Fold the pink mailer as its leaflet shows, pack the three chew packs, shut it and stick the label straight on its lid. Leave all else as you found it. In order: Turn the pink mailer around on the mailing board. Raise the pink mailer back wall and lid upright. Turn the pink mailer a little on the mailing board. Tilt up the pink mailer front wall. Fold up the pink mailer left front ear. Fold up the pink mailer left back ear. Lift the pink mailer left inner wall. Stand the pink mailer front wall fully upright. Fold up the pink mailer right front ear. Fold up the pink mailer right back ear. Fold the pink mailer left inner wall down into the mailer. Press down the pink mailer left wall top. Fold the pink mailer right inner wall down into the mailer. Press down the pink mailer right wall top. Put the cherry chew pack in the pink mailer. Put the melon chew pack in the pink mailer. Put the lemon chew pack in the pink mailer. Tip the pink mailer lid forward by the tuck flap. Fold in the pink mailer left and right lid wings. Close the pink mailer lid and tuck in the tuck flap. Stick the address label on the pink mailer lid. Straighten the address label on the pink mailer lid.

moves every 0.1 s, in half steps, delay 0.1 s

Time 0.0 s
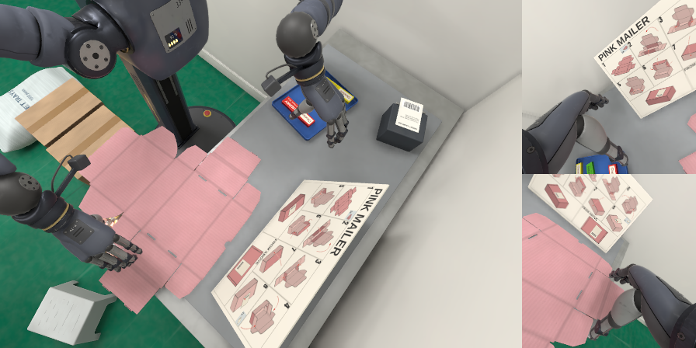C570 R425662262500600500581500442096t515488623i521606624m504606625r487607622l472604602e362562317 L538636326500600500419500558096t515512623i521394624m504394625r487393622l472396602e545611413

hold
R500494500 L500494500
R500480500e500482500 L500480500e500482500
R500464500e500464500 L499464501e500464500
R500458500e501456499 L499458501e500456500
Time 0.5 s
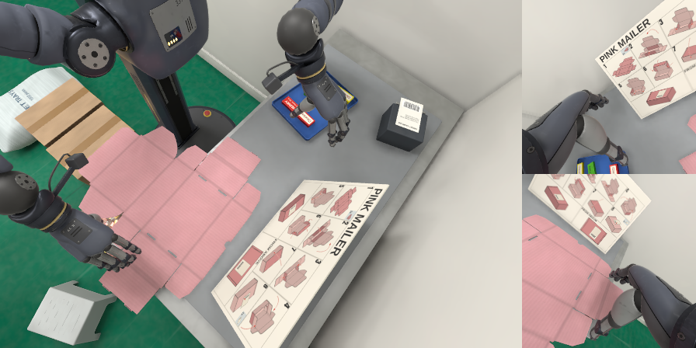C570 R426657262500600500581500442096t515488623i521606624m504606625r487607622l472604602e362558318 L538632326500600500419500558096t515512623i521394624m504394625r487393622l472396602e545607413

R499464501e500460497 L499464501e501462501
R500476500e500472497 L500476500e500474500
hold
hold
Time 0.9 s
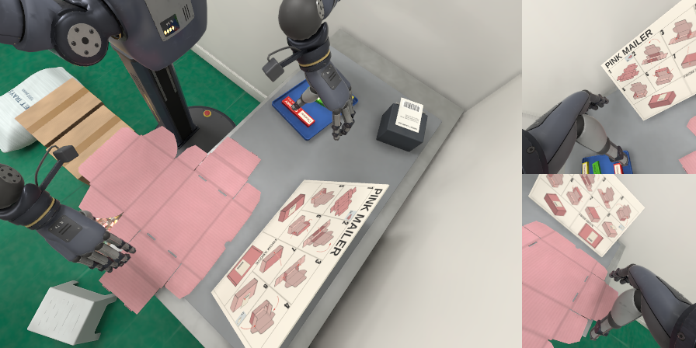C570 R425652262500600500581500442096t515488623i521606624m504606625r487607622l472604602e362552317 L538627326500600500419500558096t515512623i521394624m504394625r487393622l472396602e545601413

hold
hold
hold
B500500497
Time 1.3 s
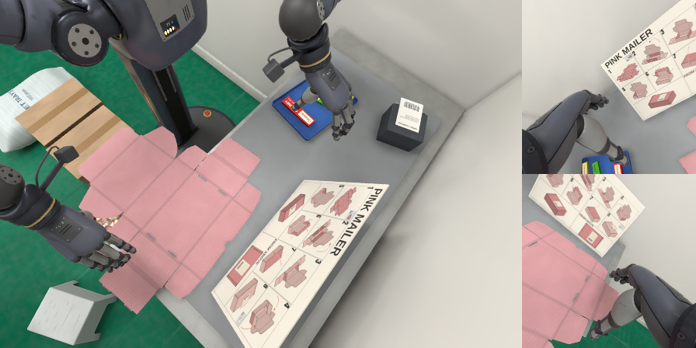C570 R425652262500600500581500442096t515488623i521606624m504606625r487607622l472604602e362553317 L538627326500600500419500558096t515512623i521394624m504394625r487393622l472396602e545601413

B501500487
B502500472
R497500500 B503500456
R494500500 L496500496 B504500443
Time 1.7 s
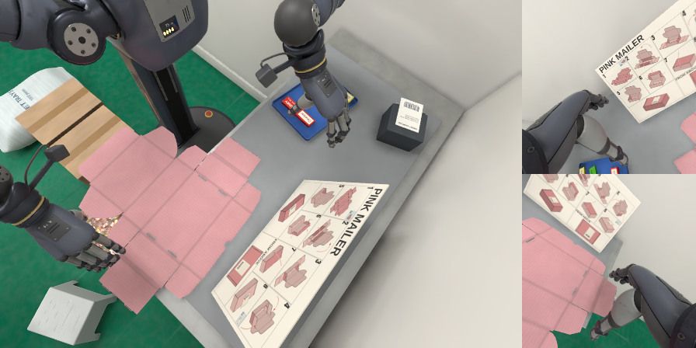C570 R415652262500600500577500436096t515488623i521606624m504606625r487607622l472604602e356552321 L532627318500600500423500564096t515512623i521394624m504394625r487393622l472396602e546601404

B504500434
R497500500 B504500429
B505500427
B505500429
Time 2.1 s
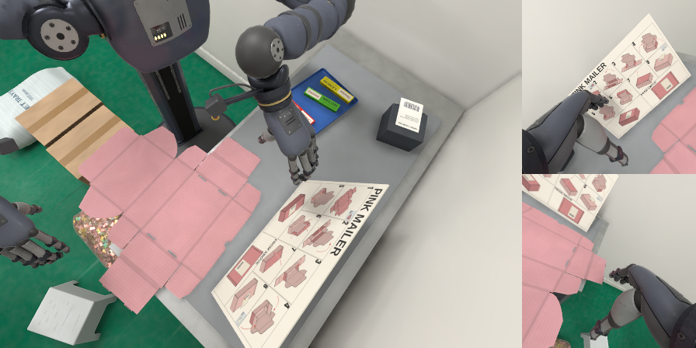C570 R385652266500600500562500421096t515488623i521606624m504606625r487607622l472604602e339553337 L510627296500600500438500579096t515512623i521394624m504394625r487393622l472396602e542601378

B504500435
B504500444
B503500456
B502500470
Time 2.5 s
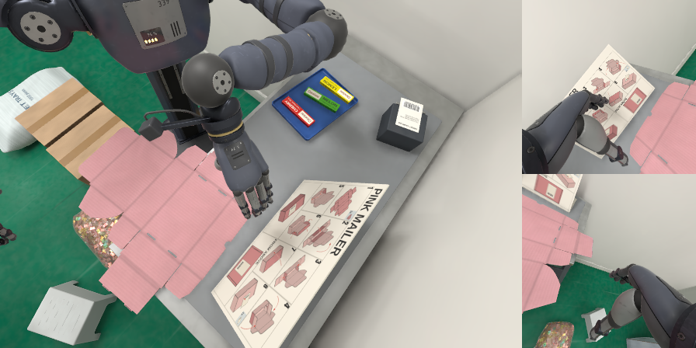C570 R361652274500600500548500412096t515488623i521606624m504606625r487607622l472604602e328553351 L490627282500600500452500588096t515512623i521394624m504394625r487393622l472396602e535601357

L504500502 B501500486
R506498500 L505498503
hold
hold
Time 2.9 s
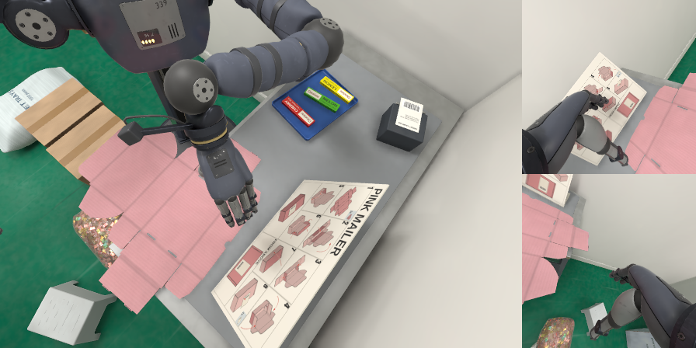C570 R358652275500600500545500411096t515488623i521606624m504606625r487607622l472604602e327552353 L488627280500600500455500589096t515512623i521394624m504394625r487393622l472396602e534601355

hold
hold
R500500500
R504500499499500499500
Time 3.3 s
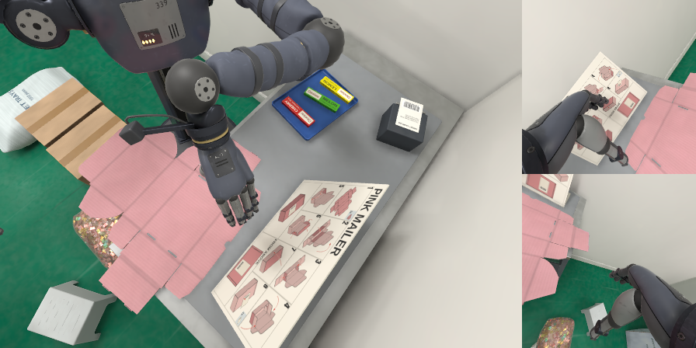C570 R358652275500600500545500411096t515488623i521606624m504606625r487607622l472604602e327552353 L488627281500600500454500589096t515512623i521394624m504394625r487393622l472396602e534601355

R511504498497498497500
R519508497496496493500
R524510494494494490500e481522493
R530512492491492487500e478528490
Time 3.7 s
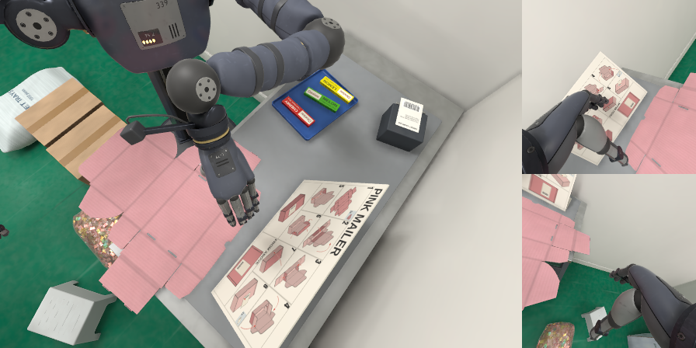C570 R362654274505600497548495412096t515488623i521606624m504606625r487607622l472604602e325556352 L488627281500600500454500589096t515512623i521394624m504394625r487393622l472396602e534601355

R539514490488490487500e474536488
R549516489487490485500
R553518488487492485500
R558520487485492484500
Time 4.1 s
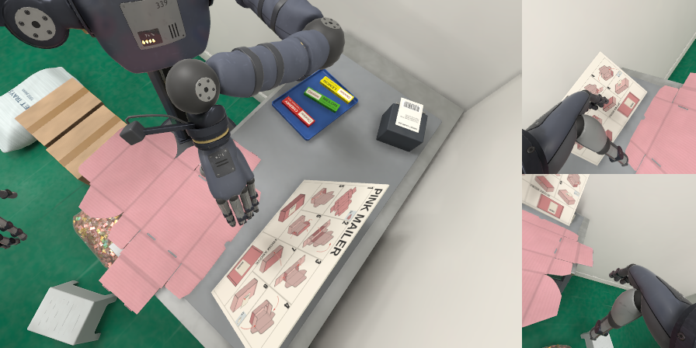C570 R371656272515598490552484416096t515488623i521606624m504606625r487607622l472604602e320562350 L488627281500600500454500589096t515512623i521394624m504394625r487393622l472396602e534601355

R562520488484494485500
R566522490485494486500e472574474
R568524493488494489500e474584470
R575528498489492491500e478592466
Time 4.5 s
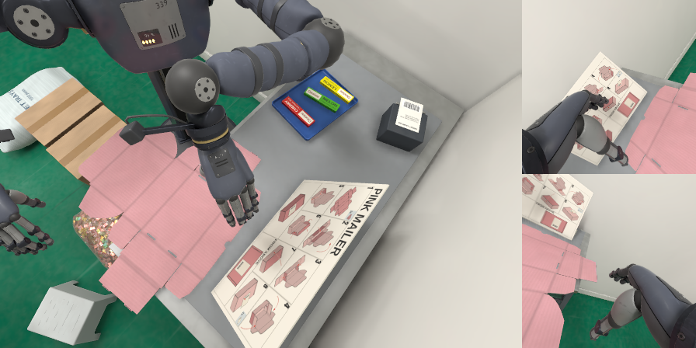C570 R386661269527594480553468422096t515488623i521606624m504606625r487607622l472604602e313580343 L488627281500600500454500589096t515512623i521394624m504394625r487393622l472396602e534601355

R579532505492492494500e487592461
R583532512496490498500e495594459
R589532522499486501500e501590456
R593534533501480504500e511592453
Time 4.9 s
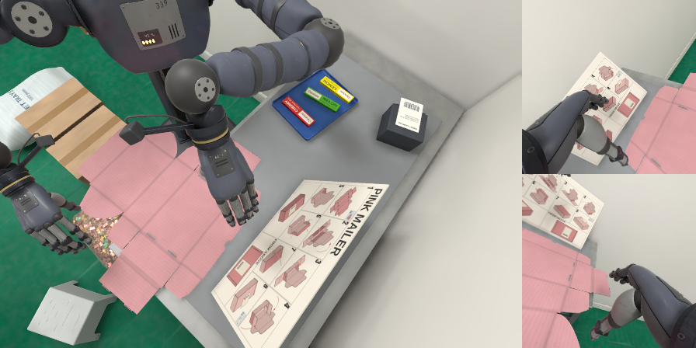C570 R404668271530593479559465427096t515488623i521606624m504606625r487607622l472604602e311599334 L488627280500600500454500589096t515512623i521394624m504394625r487393622l472396602e534601355

R596532546504474507500
R598528560505468509500
R599522573506462510500
R597514585506454510500e545576452
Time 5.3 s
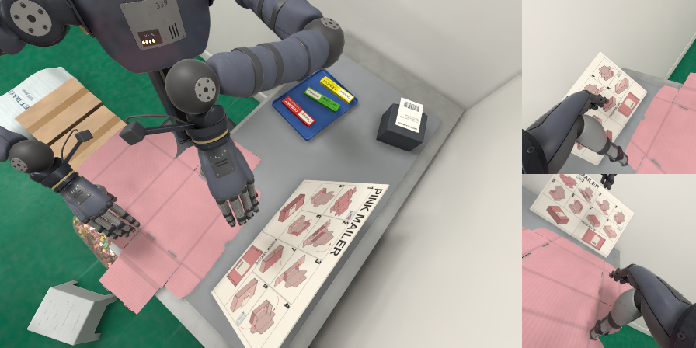C570 R422674282529595488573470438096t515488623i521606624m504606625r487607622l472604602e315614327 L488627280500600500454500589096t515512623i521394624m504394625r487393622l472396602e534601355

R591508593504448510500e548562452
R585500599502444509500e554556452
R576492604501440504500e558552457
R563486604500440503500e558548462
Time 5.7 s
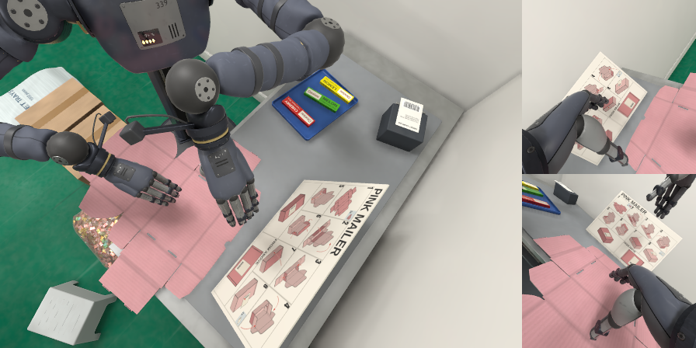C570 R443675305523597503594478476096t515488623i521606624m504606625r487607622l472604602e329632314 L488627280500600500454500589096t515512623i521394624m504394625r487393622l472396602e534601355

R553484602497440500500e557542465
R544480598496440498500e557536468
R531478590495444497500e554530474
R522478579496448496500e550524478
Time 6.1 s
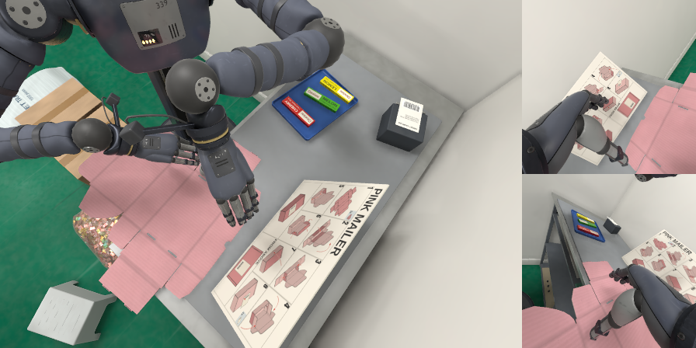C570 R452671327521597509596478519096t515488623i521606624m504606625r487607622l472604602e341640307 L488627280500600500454500589096t515512623i521394624m504394625r487393622l472396602e534601355

R514480570498454494500
R509482559498462494500
R507484547498470494500
R504488534499476496500
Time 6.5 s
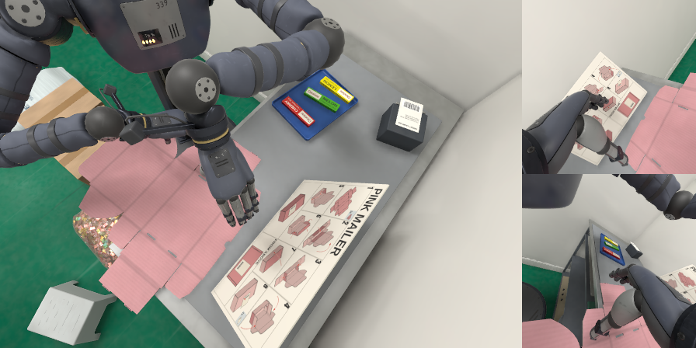C570 R455667340522597513585475546096t515488623i521606624m504606625r487607622l472604602e349643304 L488627281500600500454500589096t515512623i521394624m504394625r487393622l472396602e534601355

R502492520499484499500
R499496508
hold
R500500500
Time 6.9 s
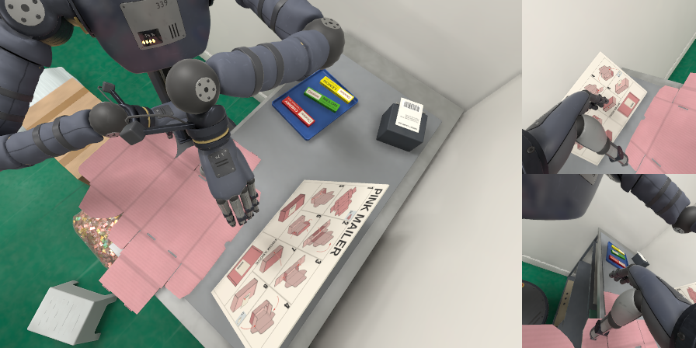C570 R455666343521597514581474553096t515488623i521606624m504606625r487607622l472604602e351643303 L488627281500600500454500589096t515512623i521394624m504394625r487393622l472396602e534601355

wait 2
Lt507496501i500497499m500499500
Lt537474501i501491496m500491499r500496499
Lt558443487i503475486m500478495r498487495l497496497
Lt551418467i505470479m500461483r496472485l494491493
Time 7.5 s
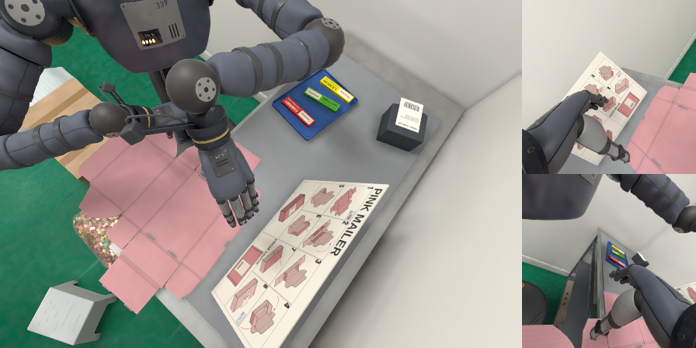C570 R455666343522597514581474552096t515488623i521606624m504606625r487607622l472604602e351643303 L488627281500600500454500589095t538499625i522390622m504388625r487391621l472396602e534601355

Lt511411453i505470475m500464479r496469480l490484486
Lt486437463i503484485l491484485
Li501492491m501491491r498489489l493487487
Lt487489495l497495493
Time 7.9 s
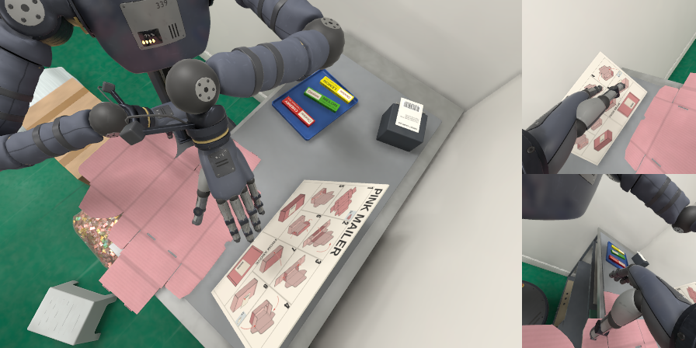C570 R455666343522597514581474552096t515488623i521606624m504606625r487607622l472604602e351643303 L488627280500600500454500589034t567404578i526359601m504349604r483358601l462381591e534601355

Lt492495498i500497496l498497496
Rm500498500 Lm500499499r500499499
Ri498500500m500481499r500489501l500498501 Ll500499499
Ri496500500m500456485r500458494l502476507
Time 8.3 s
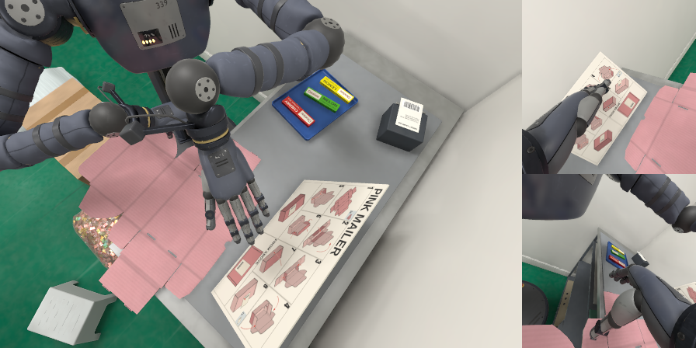C570 R455666343522597514581474552096t515488623i521606624m504605625r487606622l472604602e351643303 L488627281500600500454500589029t557397575i526359600m505347602r482356598l460377585e534601355

Ri495500500m502444462r502436467l506446496
Rm502458456r503448447l507438468 Lt501500500
Ri498500500m502482468r502476456l504462454
Rl502488462
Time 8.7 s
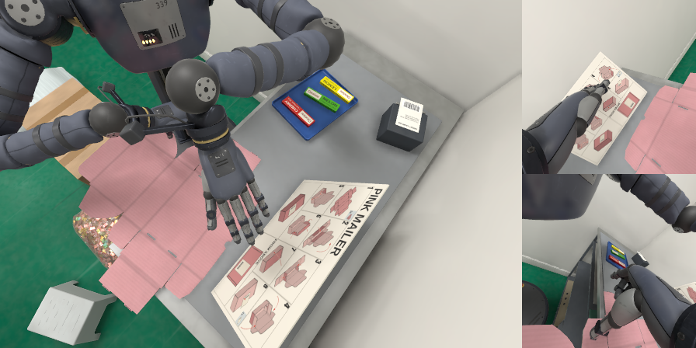C570 R455666343522597514581474552072t515488623i516604624m506545585r490540581l478541587e351643303 L488627281500600500454500589029t557396574i526359600m505346602r482355598l460377585e534601355

Rm500499494l500500484 Lt499500500
Rt500501500i500499500m500500496r500501495l501500494 Lt498499500
R500504500t500509501i500491501 L491520502496512501500
R500512500t500513501i500488501m500500498 L479554503490532504500t499500500
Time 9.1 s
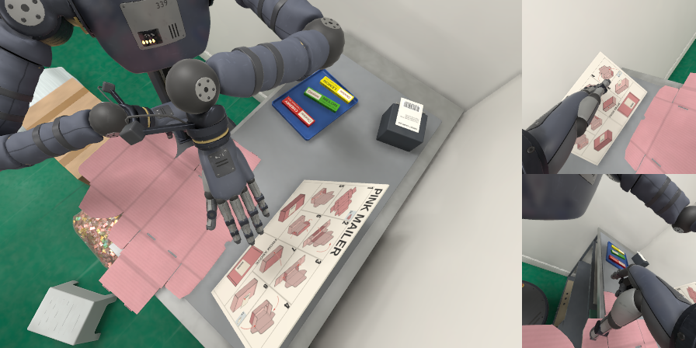C570 R455666343522597514581474552070t515489623i516604624m506544576r490540568l479538560e351643303 L487627280500600500455500589029t557396574i526359600m505346602r482355598l460377585e535603355

R501516501t500514500i499492501 L470578505487544503500
R501516501t500506500i500493500 L470582505484548503500
R501518501t500504499i500495499 L467580505483548505500t500499500
R500518500t500508501i500491501m500500499r500500499 L467580505484548506500e528562534
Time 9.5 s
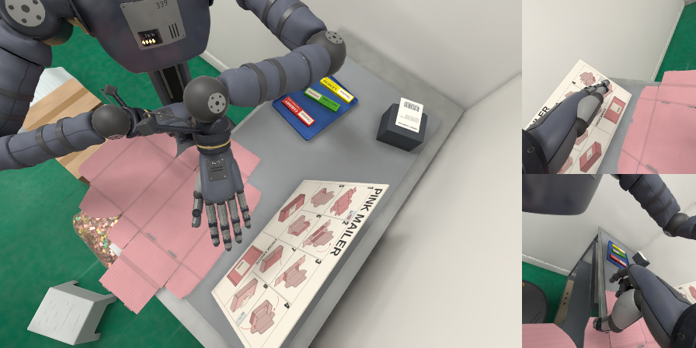C570 R455669343522597514581474552050t515503624i515592625m506544574r490540566l479539559e351645304 L481643281496599490486509599029t556397574i526359600m505346602r482355598l460377585e542617361

R500516500t497502499i499499499m501500500r500499500 L467582505486548505500e521558532
R500516500m500500501r500499500 L469582504486548505500e517554531
R500516500t498497499m500500501r501500500 L466582504484550506500
R500516500t500498500r500501500 L469582504484548506500
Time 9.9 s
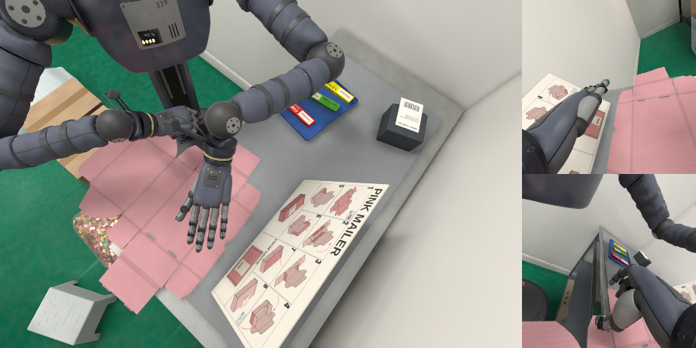C570 R455673343522597514581474552045t513506623i515588625m506544574r490540566l479539559e350646305 L474658282489598483517519597028t556396574i526359600m505346602r482355598l460377585e545626366

R500516500t502499500 L469582504484548506500
R499518501 L469582504486548505500
R499516501t502500500 L470574502486544505500
R500512500 L474564501487538503500
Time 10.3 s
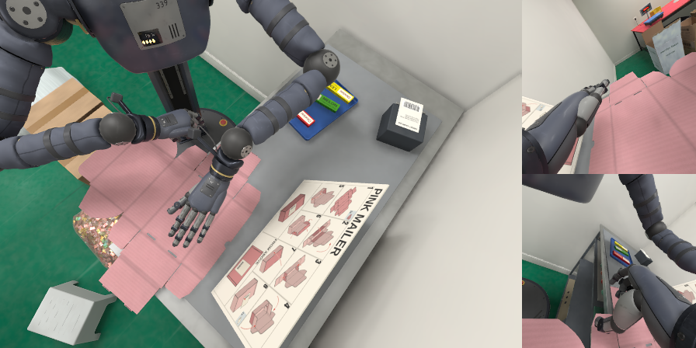C570 R455677343521597514581474552047t514504623i514589624m506544575r490540566l479539559e350647306 L466678282477595478552531579028t556396574i526359600m505346602r482355598l460377585e545635370

R500510500 L479558500487534503500
R500508500 L480554499489532502500
L479554500490532504500e466566504
L477552501490532504500e452594515
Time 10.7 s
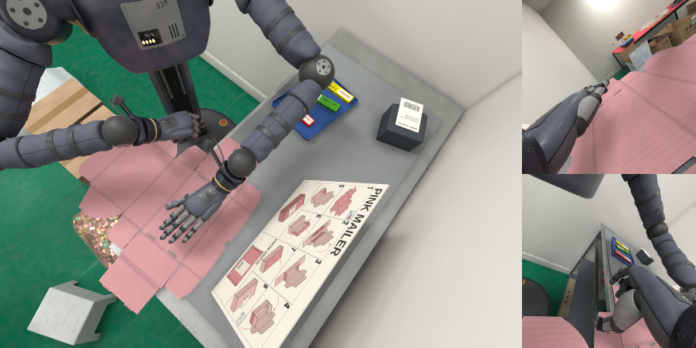C570 R455679343522597514581474552047t515504623i514589624m506544575r490541566l479539559e349648307 L461690282470592477569538561028t556396574i526359600m505346602r482355598l460377585e540642369

L484538503491524502500e461574513
L493516501
hold
hold
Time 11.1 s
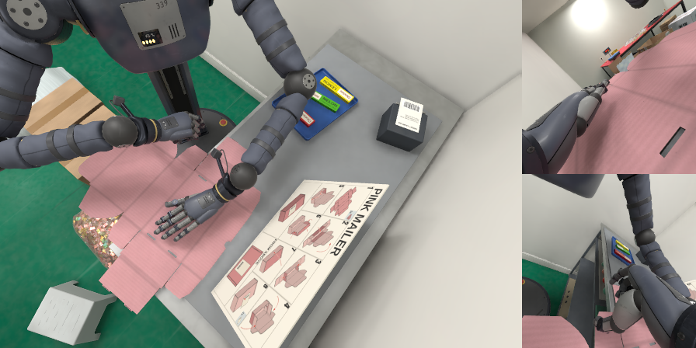C570 R455679343522597514581474552047t515504623i514589624m506544575r490541566l479539559e349648307 L458696282465591477576542550028t556396574i526359600m505346602r482355598l460377585e535652370

R501512499 L500510500
R502526496 L501520499
R502532496 L501526499
R500532494 L501526499
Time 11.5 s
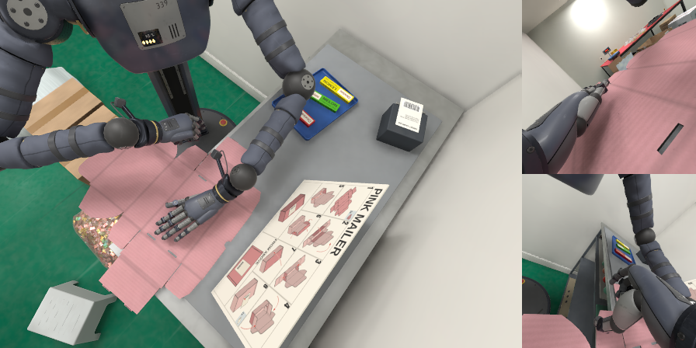C570 R455682342522597514581474552047t515504623i514589624m506544575r490541566l479539559e349649308 L458699282465591477576542550028t556396574i526359600m505346602r482355598l460377585e533654371

R499532493 L501526499
R498530491 L500524497
R495520483 L500524497
R494510476 L500522497
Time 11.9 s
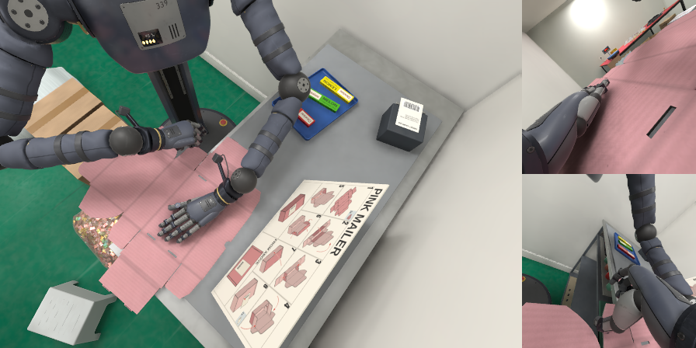C570 R455689340522597514581474552047t515504623i514589624m506544575r490541566l479539559e348651309 L458705282465591477576542550028t556396574i526359600m505346602r482355598l460377585e531657371

R495504483 L501518499
Rt498500500
Rt498499500 Li500500499
Li500503503m500502502
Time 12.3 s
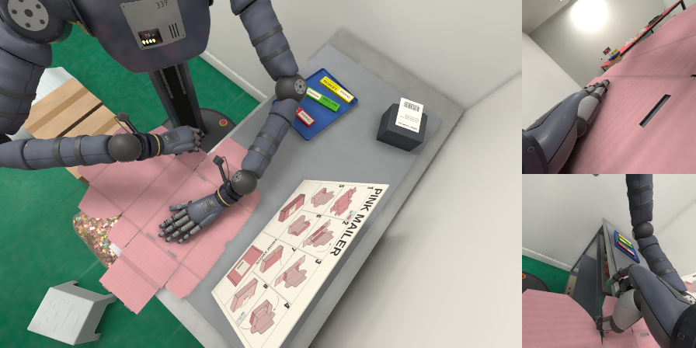C570 R454689338522597514581474552046t515505623i514589624m506544575r490541566l479539559e347650309 L458706281464590476576544549030t556396574i526356596m505345601r482355597l460377585e530659372

R495500497t498498500 Li501500499
R470500500t497498500 L499508501i501500499
R443502502 Li501500498m500502502
R428502500t498496499 L497508503i500501499r500501502
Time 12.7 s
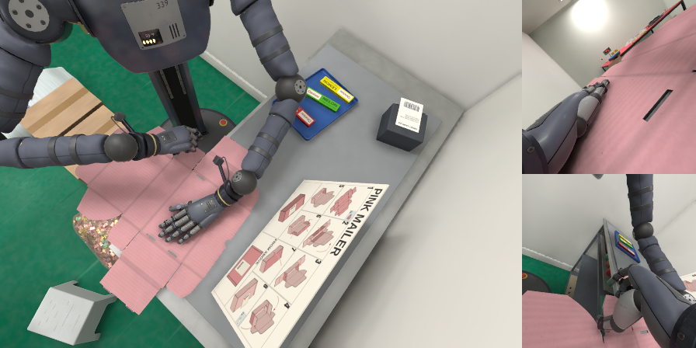C570 R449690338522597514581474552044t513507624i514589624m506544575r490541566l479539559e341647311 L458706281463590476575544549030t556396574i527356596m504346601r482355597l460377585e530659372

R427500495 L498508504i500501498m500502503
R430500493t500495499 L498508504i500502500m500503503r500502502
R431502489t500495499 L498508504i500501498m501503504r500503503
R433502485 Li500501499
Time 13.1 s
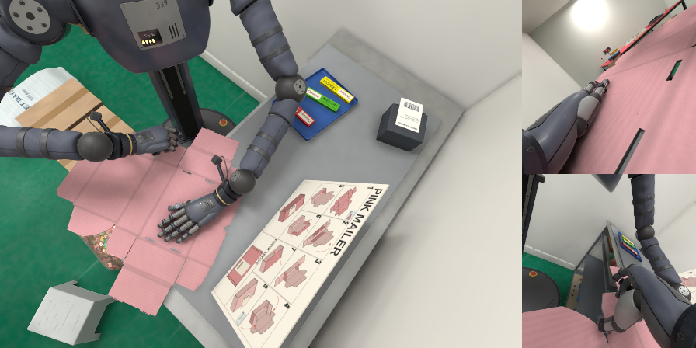C570 R434690337522597514581474552046t512506623i514589624m506544575r490541566l479539559e327636318 L457706282464590476575543549030t556396574i527356594m503346600r482354597l460377585e530659372

R433500482t501495499 L498508504i500500498m502504504r500502502
R433500479t503495500 Lt500501501i500501502m502504505
R436502476 L498508504i500500502m502504505
R438502472 L500506506i500501504r500502503
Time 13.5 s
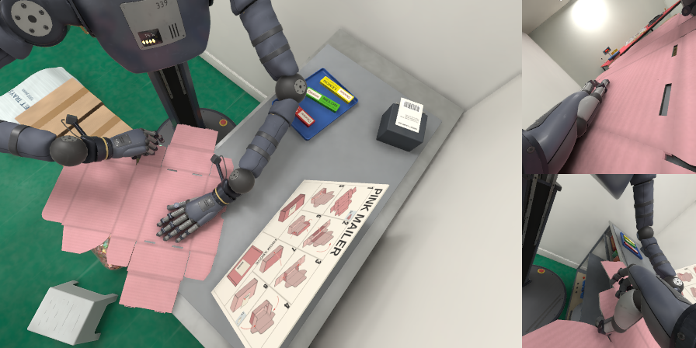C570 R420689332522597514581474552047t514504623i514589624m506544575r490541566l479539559e318623324 L456706282464590476575543549030t556396574i527356594m503345601r483355597l460377585e530659372

R438502469 L498508504t499500501i499501502m502504504
R440502465 L500508503i499501502m502505505r499503503
R445502465t500498499 L500508503i499501502
R468502475
